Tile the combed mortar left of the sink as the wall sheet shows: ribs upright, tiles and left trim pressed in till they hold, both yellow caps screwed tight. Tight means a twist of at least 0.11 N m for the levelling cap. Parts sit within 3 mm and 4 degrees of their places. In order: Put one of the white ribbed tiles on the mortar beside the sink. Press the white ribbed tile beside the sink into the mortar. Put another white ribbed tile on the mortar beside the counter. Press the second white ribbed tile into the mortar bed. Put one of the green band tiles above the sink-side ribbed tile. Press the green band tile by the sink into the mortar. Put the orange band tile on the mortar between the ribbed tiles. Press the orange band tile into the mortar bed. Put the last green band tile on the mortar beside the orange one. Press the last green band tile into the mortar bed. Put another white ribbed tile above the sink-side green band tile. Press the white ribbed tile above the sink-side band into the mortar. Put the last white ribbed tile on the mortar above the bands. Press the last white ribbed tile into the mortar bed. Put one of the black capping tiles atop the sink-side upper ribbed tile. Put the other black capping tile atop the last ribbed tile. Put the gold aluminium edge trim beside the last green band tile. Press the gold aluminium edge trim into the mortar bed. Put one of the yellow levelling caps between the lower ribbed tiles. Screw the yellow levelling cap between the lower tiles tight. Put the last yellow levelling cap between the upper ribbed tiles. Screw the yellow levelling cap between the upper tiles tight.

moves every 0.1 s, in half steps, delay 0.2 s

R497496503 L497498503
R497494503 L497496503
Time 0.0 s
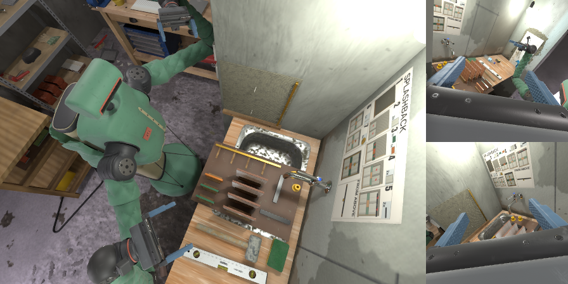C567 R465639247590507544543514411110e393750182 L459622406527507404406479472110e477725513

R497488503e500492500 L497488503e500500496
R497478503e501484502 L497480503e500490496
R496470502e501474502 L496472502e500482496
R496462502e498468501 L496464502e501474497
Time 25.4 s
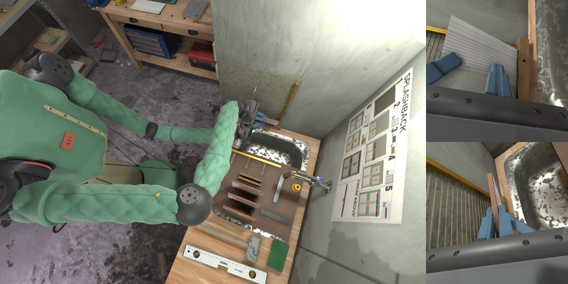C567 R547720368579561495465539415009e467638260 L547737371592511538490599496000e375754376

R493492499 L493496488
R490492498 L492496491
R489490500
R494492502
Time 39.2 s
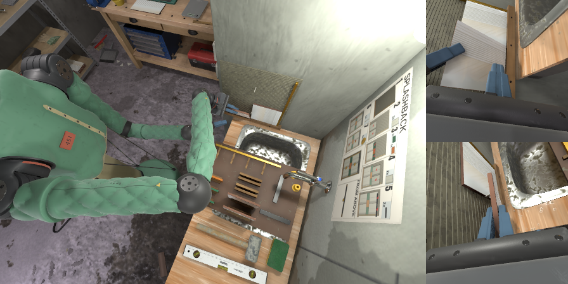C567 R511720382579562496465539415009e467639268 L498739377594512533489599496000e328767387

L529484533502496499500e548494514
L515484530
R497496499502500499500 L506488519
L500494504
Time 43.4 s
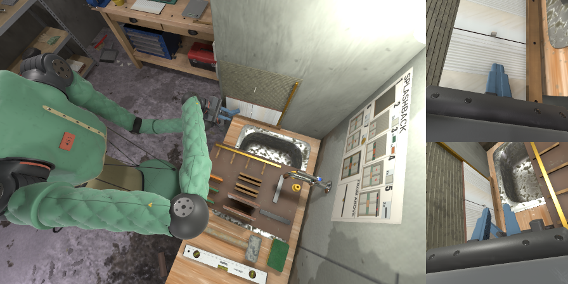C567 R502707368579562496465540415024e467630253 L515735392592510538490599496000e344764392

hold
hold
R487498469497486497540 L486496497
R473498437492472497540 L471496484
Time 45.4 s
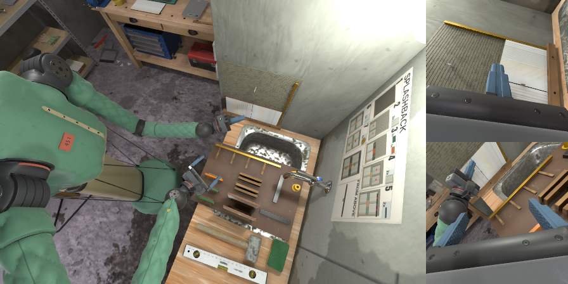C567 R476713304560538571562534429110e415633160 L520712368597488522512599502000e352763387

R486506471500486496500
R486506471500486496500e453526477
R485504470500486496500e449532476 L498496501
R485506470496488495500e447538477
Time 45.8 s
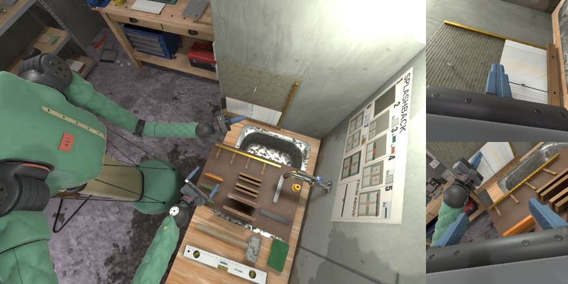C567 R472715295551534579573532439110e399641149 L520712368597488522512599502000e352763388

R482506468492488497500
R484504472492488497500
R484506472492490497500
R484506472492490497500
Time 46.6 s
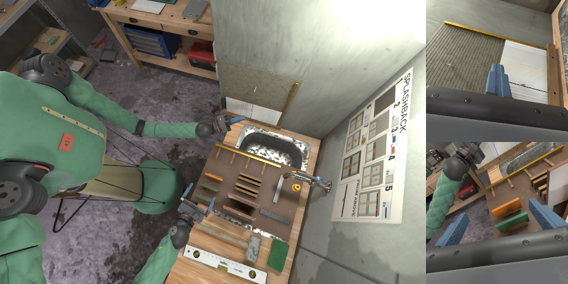C567 R466720278537543583585520451110e377649140 L520712368597488522512599502000e352763387

R480542452465484495500
R486562462467486494500
R495570483474490496500
R501564508
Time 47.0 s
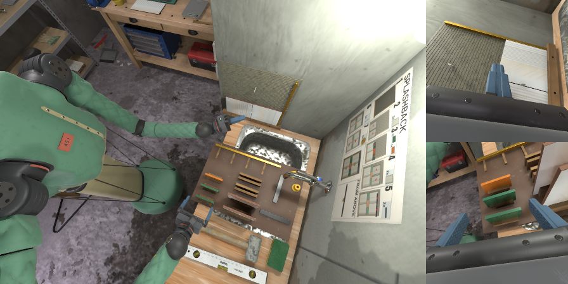C567 R462729266530561573591504459110e372643138 L520712368597488522512599502000e352763387

R502544514496498500500
hold
R497496503
hold
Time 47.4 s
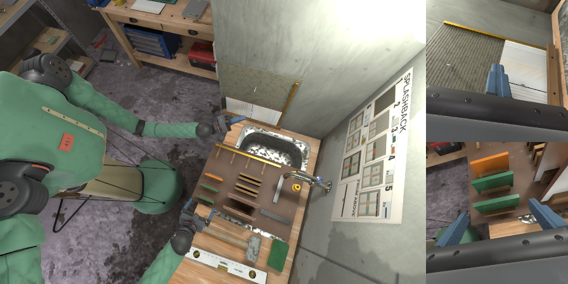C567 R463741266528567569593500462110e377646140 L520712368597488522512599502000e352763387

hold
hold
L500498504
R500496504 L501498506
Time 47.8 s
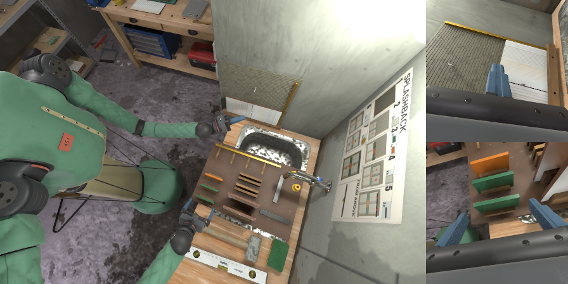C567 R462740265529567569592500462110e377646140 L520712368597488522512599502000e352763387

hold
hold
hold
R498514512
R501532522
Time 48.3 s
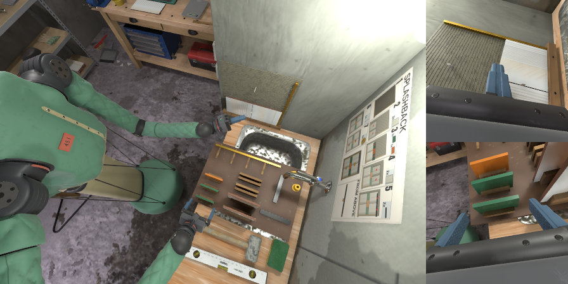C567 R463740266528567569592500462110e377646140 L520712368597488522512599502000e352763388

R502538525e543518519
R502534521
R502528519500502500500
R500524515
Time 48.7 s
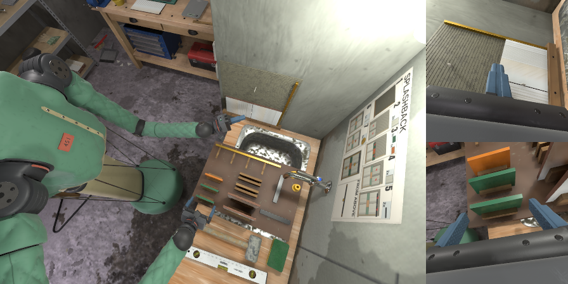C567 R463746269528567569593500462110e382649142 L520712368597488522512599502000e353763388

R498512510
hold
hold
hold
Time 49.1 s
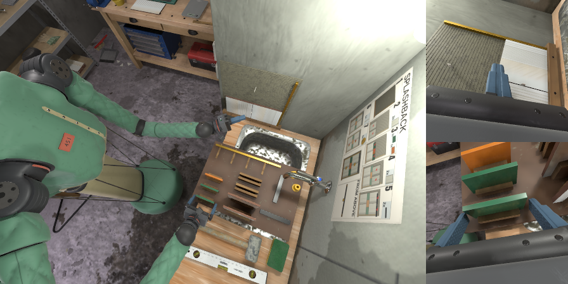C567 R464752271529567569592500461110e386652144 L520712368597488522512599502000e352763388

R498496505500500500480
hold
hold
hold
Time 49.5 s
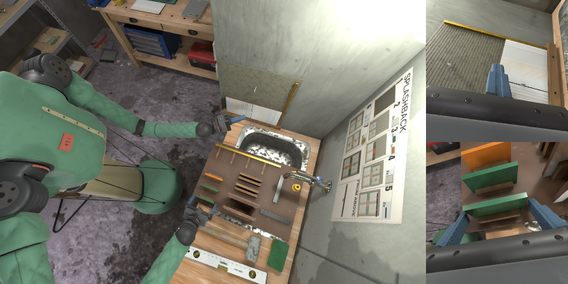C567 R464752271529566569592500461099e386652144 L520712368597488522512599502000e352763388

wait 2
R497462503
R501426506
R508418529
R520428561
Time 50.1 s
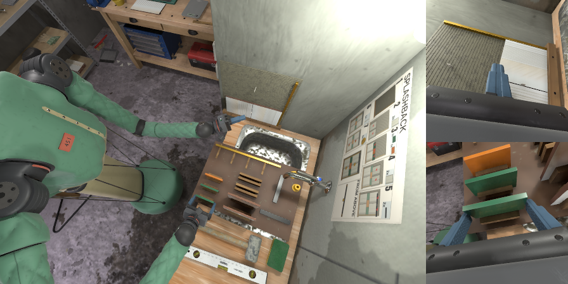C567 R465747271529567569592500461099e385651143 L520712368597488522512599502000e352763388

R529450583
R534460594e581516542
R538466595500500500500e587516550
R541468591e583518552
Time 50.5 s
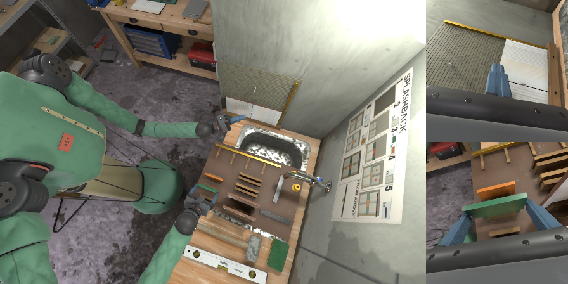C567 R470734285529567569592500461099e391650146 L520712369597488522512599502000e352763388

R547466591503502501500e586516559
R553468584504504505500
R561470576505504507500
R571474570505506507500
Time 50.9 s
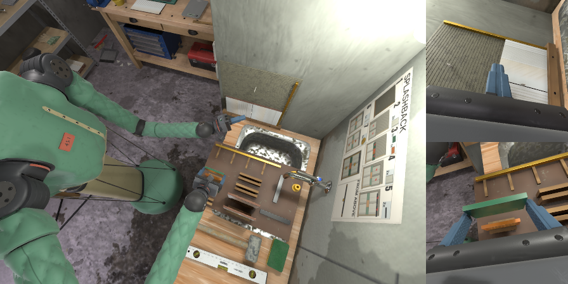C567 R480727304528566569592502461099e409653157 L520712368597488522512599502000e352763388

R579476562508506508500
R581476557508506508500e563506562
R583474556507508506500e562502563
R582472559504508505500e561502567
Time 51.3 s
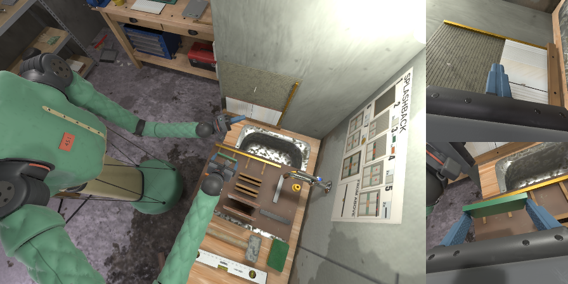C567 R497722319526565571590510458099e424656170 L520712368597488522512599502000e352763387

R580470559e561502572
R578470560499502498500e557502573
R575470564498502494500e557498578
R571466565495502493500
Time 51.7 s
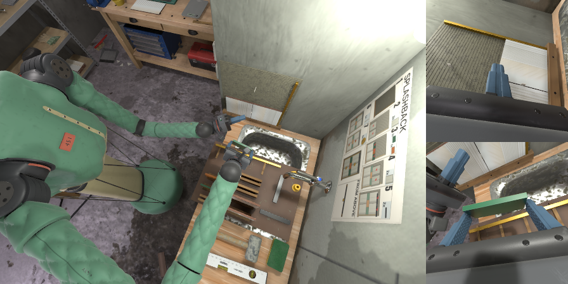C567 R516717332527564572588514455099e437655184 L520712368597488522512599502000e352763387

R570466568492500491500
R569466570491500489500
R565470575492500491500
R562476578494500492500e546494598
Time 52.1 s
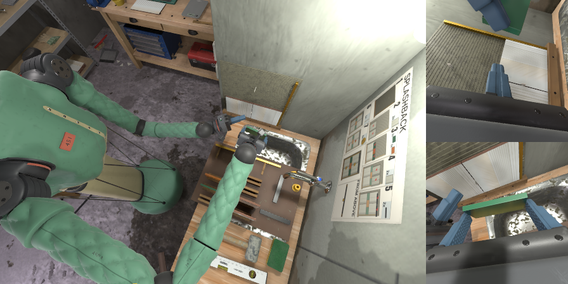C567 R532711346530565569588507454099e448653200 L520712368597488522512599502000e352763387

R560480583495500493500
R552486582496500495500
R541494571
R528496555
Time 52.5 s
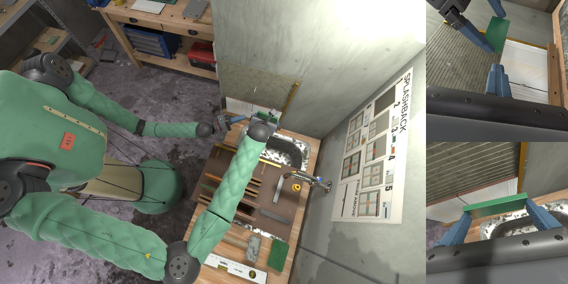C567 R547707364533567567589501454099e458650220 L520712369597488522512599502000e352763387

R513498531
hold
hold
R496496500499500498500
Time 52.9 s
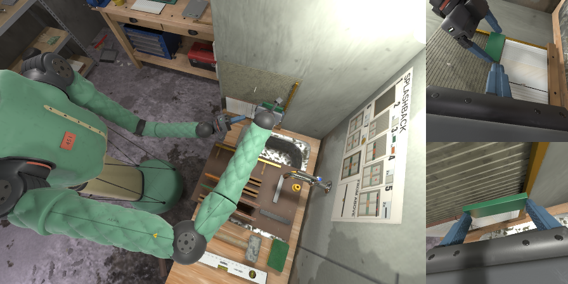C567 R553707374534567566589500454099e462651234 L520712369597488522512599502000e352763387

hold
hold
hold
hold
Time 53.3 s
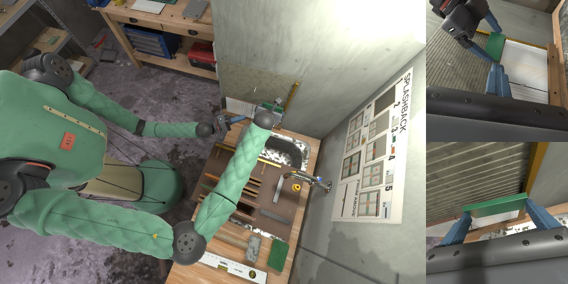C567 R552706374534567566589500454099e462651234 L520712368597488522512599502000e352763387

R494496501
R493496499
hold
hold
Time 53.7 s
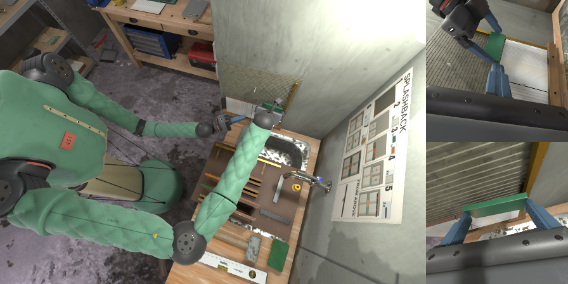C567 R552707374534567566589500454099e462651234 L520712369597488522512599502000e352763387

hold
R501496506 L532492504501500497500
R502498510500502500500 L569486503501500493500e572478480
R504500514 L590482503502500490500e589470473
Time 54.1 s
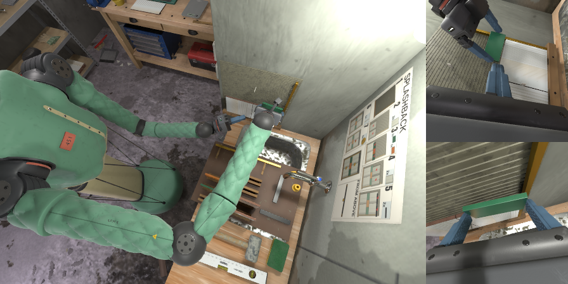C567 R552707374534567566589500454099e462651234 L521712368597488522512599503000e352763387

R504500514 L595484503502500490500e591466470
R502498510 L585484511502500490500e584466477
R499496507500500500500 L571484520501500493500
R498496505 L548488530
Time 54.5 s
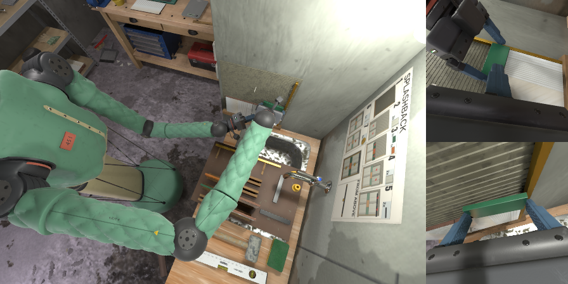C567 R554707376534567566589500453099e463651236 L541709369596480522519598504000e367758382

R497496503 L527492532
L510496524
hold
L496496502
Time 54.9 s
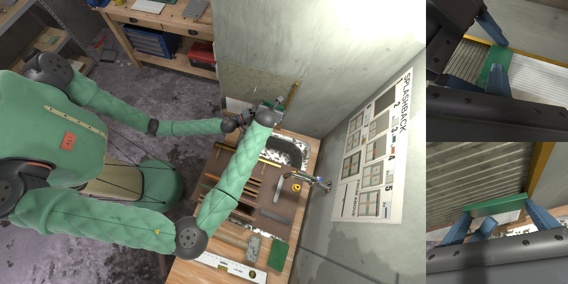C567 R554707376534567566589500454099e463651237 L551708375595478522521598505000e377753382

hold
hold
hold
L494496502501500497500
L494494502
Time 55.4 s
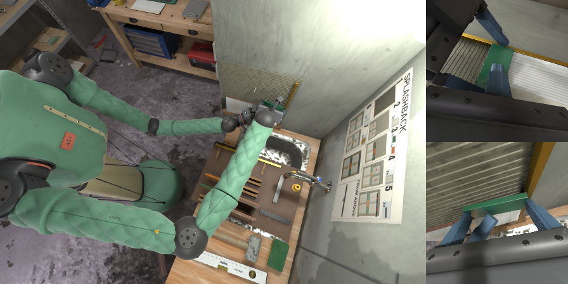C567 R554707376534567566589500454099e463651237 L551708375595478522521598505000e378753382

L496494502500500500500
hold
L497496503
hold
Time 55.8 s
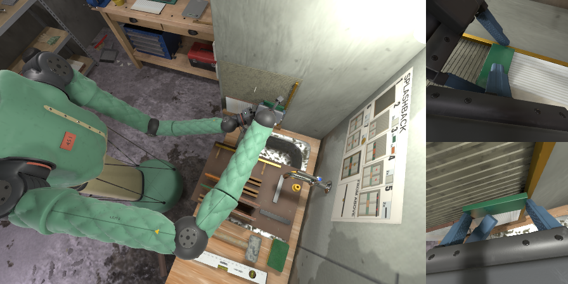C567 R554707376534567566589500454099e463651237 L551708375595478521522597505000e377753382

R496496502500500500514
R496496502500500500509
hold
hold
hold
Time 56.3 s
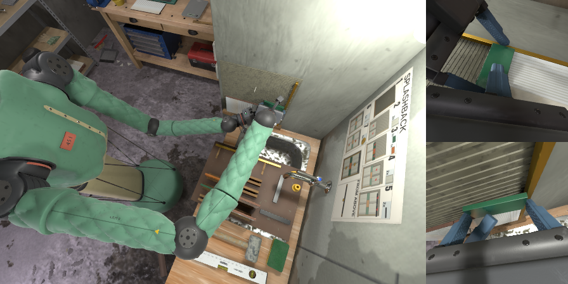C567 R554707376534567566589500454100e463651237 L551708375595478521522597505000e378753382

hold
hold
hold
R492482491 L498496505
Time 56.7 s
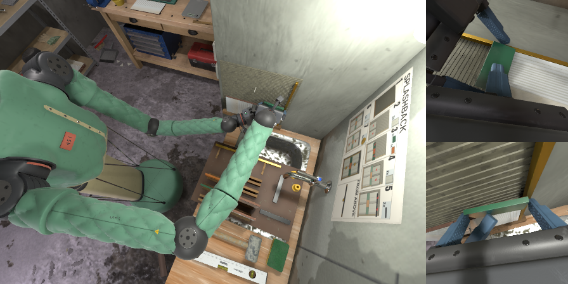C567 R554707376534567566589500454108e463651237 L551708375595478521522597505000e378753382

R481454467 L499496509
R477436451 L500494511
R476438454 L502494510
R482458468 L503496512
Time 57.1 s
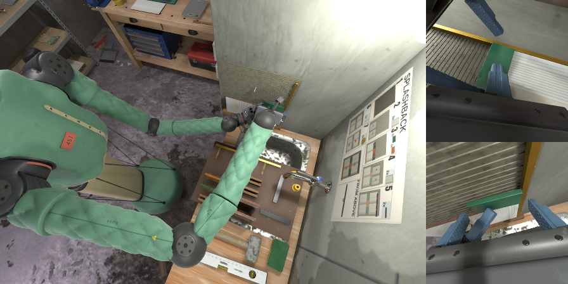C567 R552701371534567566589500453108e462649233 L552708376595478521522597505000e378753382

R491478489 L504496515
L505496517
hold
hold
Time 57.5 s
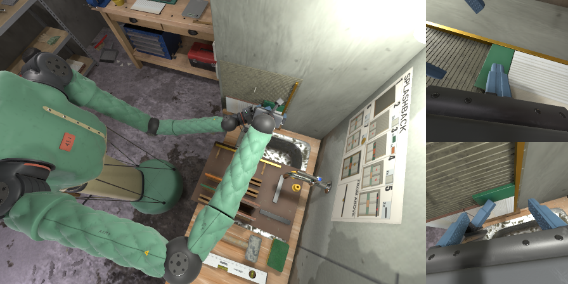C567 R550694365534567566589500454108e460645224 L552707376595478521522597505000e378753383

hold
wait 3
R498496505e503504512 L503498516
hold
hold
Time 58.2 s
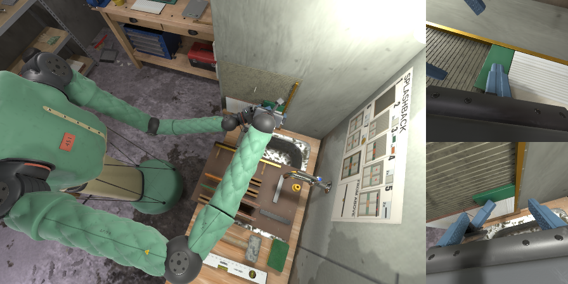C567 R550694365534567566589500454108e460645225 L552707376595477520522597505000e378753384

hold
hold
R468498477 L475498498e496504495
R439498448 L445500482e470516491
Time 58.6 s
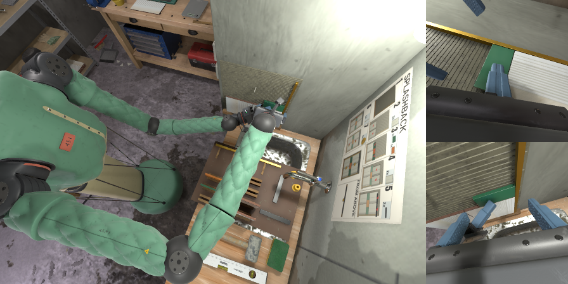C567 R550694366534567566589500454108e460644225 L552707376595477520522597505000e378753384

R422496429500498500500 L414498478499498503500e446524497
R418494424500496500500 L402496490498500505500e437524510
R417500422500496500500 L399502504498500505500e433524522
R418508424 L402506514498500505500e432522529
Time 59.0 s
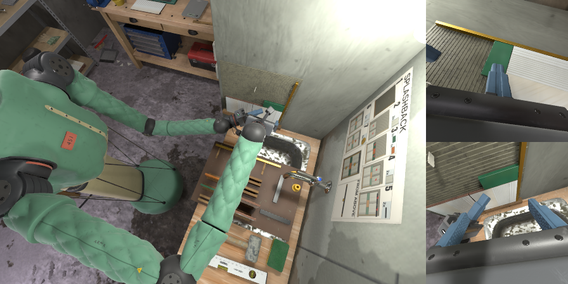C567 R538695354534567566589500454108e456642212 L539708374596480521520598505000e370757385

R418518426498496501500 L403508518500500504500e429520532
R419522428 L404508519500498504500e428518531
R423526431501496502500 L406508519498498505500e429516528
R424530428 L407506516498500505500e428512524
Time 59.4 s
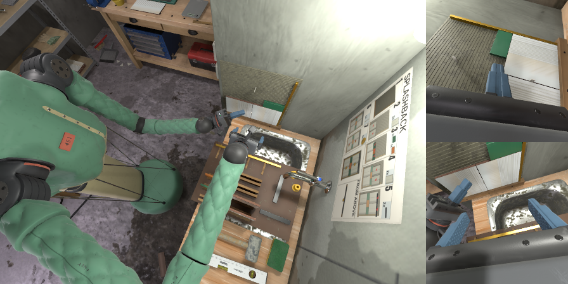C567 R520697336533567567590499456108e444642192 L517710375596484521516599504000e351763392

R421534427500498500500 L419506513e439508520
R421538427500496500500 L437504511499500503500
R425542432 L466502508
R429544435498498501500e437512444
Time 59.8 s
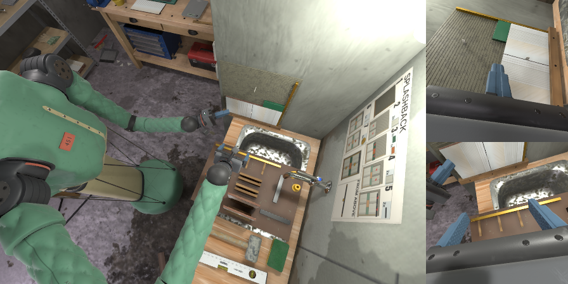C567 R504704320532567567591500458108e431645175 L499712377597487521512599503000e334766398

R429546435498496501500e436506447 L499500503
R428546433e432504447 L499498503
R426546434500498500500e432506453
R428550439500498500500e437506459
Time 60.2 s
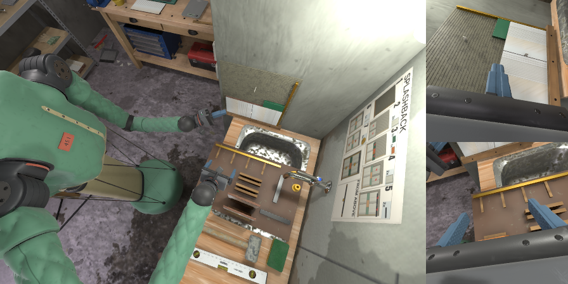C567 R488715304530567568592500460108e416647161 L496712378597488521512599503000e330766399

R441568458500498500500e460514478
R457586477
R481582502500498500500
R496564515
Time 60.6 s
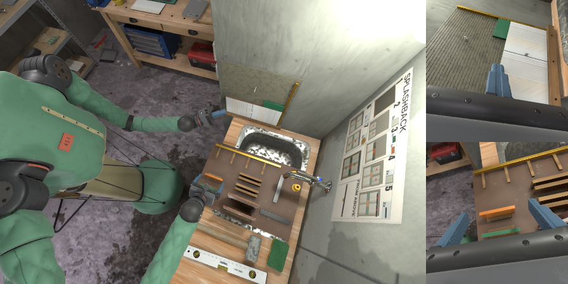C567 R475728292529567568592500461108e401649151 L496712378597488521512599503000e330766399

R499534513
R496510506
hold
hold
